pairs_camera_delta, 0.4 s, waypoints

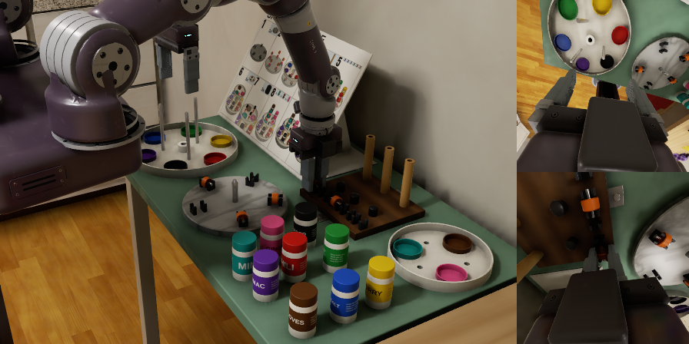R 113 21 1349, 0 87 49, -87 24 -43, 21. L -168 -195 1391, -1 88 48, 61 39 -69, 94. Base. Camera 704, 0 -88 -48

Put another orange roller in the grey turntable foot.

R: position x=-1 y=-16 z=-9 rotation rx=+0.0 ry=-1.5 rz=-0.5 grip=-4 | L: position x=+0 y=+0 z=+0 | base forward=+0 left=+0 turn_left=+0.0
